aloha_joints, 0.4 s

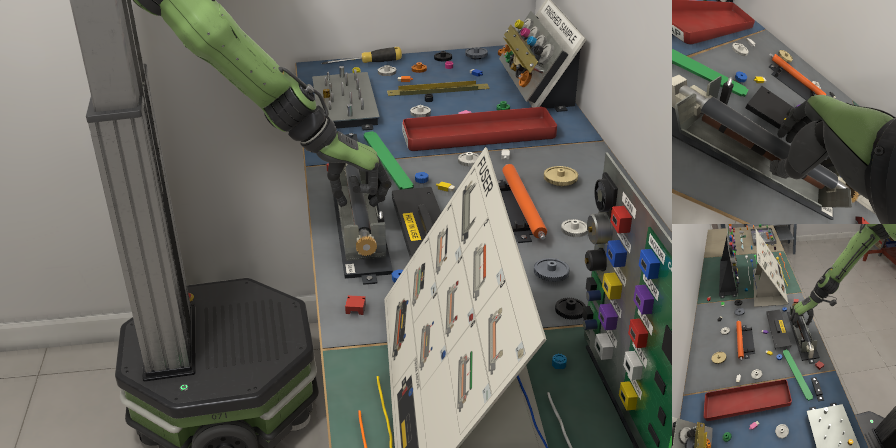R joints -53 83 96 -8 86, 332 -499 59, 0 0 -100, 100 -6 0, 37, tips 15 21 124, 24 73 125, 6 73 125, -10 40 66. Torso joints 839. Base. Camera 158 -1817 843, 8 84 -53, 99 -14 -6
[-0.923, 1.448, 1.673, -0.141, 1.498, 0.39, 0.015, 0.021, 0.124, 0.024, 0.073, 0.125, 0.006, 0.073, 0.125, -0.010, 0.040, 0.066, 0.839, 0.000, 0.000, 0.000]

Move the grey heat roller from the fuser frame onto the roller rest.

[-0.923, 1.447, 1.673, -0.141, 1.497, 0.29, 0.015, 0.024, 0.124, 0.024, 0.072, 0.125, 0.006, 0.072, 0.125, -0.010, 0.040, 0.066, 0.839, 0.000, 0.000, 0.000]
